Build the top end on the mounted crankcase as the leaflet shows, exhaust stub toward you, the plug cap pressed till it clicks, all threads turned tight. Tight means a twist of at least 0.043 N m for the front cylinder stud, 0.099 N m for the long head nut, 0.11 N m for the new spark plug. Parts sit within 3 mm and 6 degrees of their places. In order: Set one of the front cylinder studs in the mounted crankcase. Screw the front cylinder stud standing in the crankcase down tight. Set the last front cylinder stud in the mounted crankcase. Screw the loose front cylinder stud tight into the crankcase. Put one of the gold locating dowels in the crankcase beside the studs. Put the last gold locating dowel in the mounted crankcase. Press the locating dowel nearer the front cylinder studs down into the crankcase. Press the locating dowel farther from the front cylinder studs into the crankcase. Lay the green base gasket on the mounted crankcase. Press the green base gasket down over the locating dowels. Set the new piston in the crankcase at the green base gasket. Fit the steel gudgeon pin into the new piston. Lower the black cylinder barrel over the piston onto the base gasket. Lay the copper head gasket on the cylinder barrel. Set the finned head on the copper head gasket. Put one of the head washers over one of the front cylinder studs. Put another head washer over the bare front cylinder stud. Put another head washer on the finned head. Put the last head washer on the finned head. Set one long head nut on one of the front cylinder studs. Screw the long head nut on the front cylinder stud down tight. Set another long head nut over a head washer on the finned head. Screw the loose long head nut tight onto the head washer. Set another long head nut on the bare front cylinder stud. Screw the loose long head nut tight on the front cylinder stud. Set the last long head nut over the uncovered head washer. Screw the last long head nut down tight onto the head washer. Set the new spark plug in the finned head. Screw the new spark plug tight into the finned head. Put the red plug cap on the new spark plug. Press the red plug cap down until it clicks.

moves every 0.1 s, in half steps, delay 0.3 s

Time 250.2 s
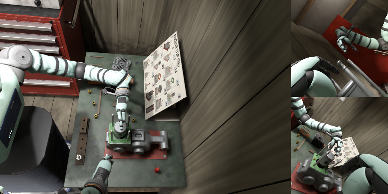C558 R490677290507598520534479592050t512497605i513582605m506537562e452700235 L501694337509564424492577564050t513503604i513419605m506463562e443718420

hold
L497496516
L496496533
L497496538
L496496533
L498496521
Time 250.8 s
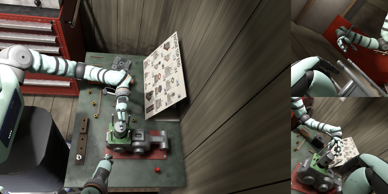C558 R490677290507598520534479592050t512497605i513582605m506537562e452700235 L501694340509564424492577564050t513503604i513419605m506463562e442718422

hold
L497498501
hold
hold
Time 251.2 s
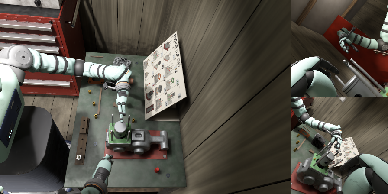C558 R490677290507598520534479592050t512497605i513582605m506537562e452700235 L501694345509564424492577564050t513503604i513419605m506463562e441718424

Li501499500m499501504
Lt500503500i502496500m499497519
Lt500505499i504494499m498479536
Lt500506499i504494499m498459538
Lt500505499m499451525
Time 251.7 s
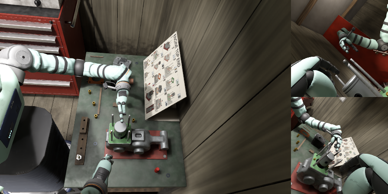C558 R490677290507598520534479592050t512497605i513582605m506537562e452700235 L500694345509564424492577564051t513504604i513417605m505464567e441718424

Lm500467509
Lm500481501
hold
Lm500496500
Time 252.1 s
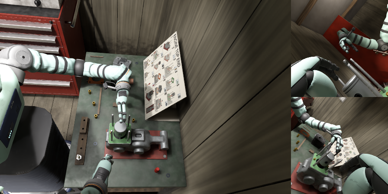C558 R490677290507598520534479592050t512497605i513582605m506537562e452700235 L500694345509564424492577564081t513510603i517411604m503418606e441718424

L497490501t500497501i500506501m500503500
L497460512502496501500t500492501i500512501m500509499
L495432531506490502500t500489501i500515501m500511500
L491436566508480501500t500488501i500512500m500512500
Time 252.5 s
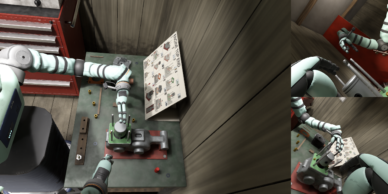C558 R490677290507598520534479592050t512497605i513582605m506537562e452700235 L500694345509564424492577564081t513510603i517412605m503412606e441717425

L488458599510472502500t500488500i500505500m500512500
L487480616512468503500t500490500i500504500m500505500
L488492619513466506500t500496500i500504500m500505500
L489496611515460511500t500496500m500503500
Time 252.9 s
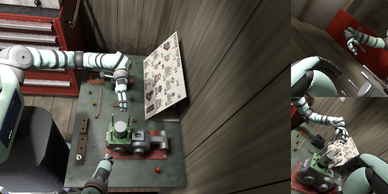C558 R490677290507598520534479592050t512497605i513582605m506537562e452700235 L500682359519569430482573566058t513497605i517428605m503426605e438709438

L489496600516452513500t500497500m500502500
L490498587515448515500t500499500m500502500e431448559
L492502579514446517500t500499500i500502500e437442549
L493508576510442522500i501500500e440434544
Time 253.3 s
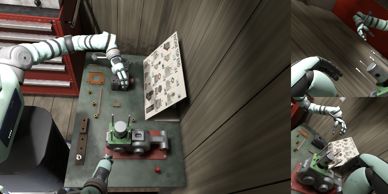C558 R490677290507598520534479592050t512497605i513582605m506537562e452700235 L498682384533577446456563564048t513491605i517431605m503430605e422700455

L493514571506436527500e448430534
L494520565503434529500i500499500e462434523
L496528559498434530500e477442514
L497532553494434530500e493450506
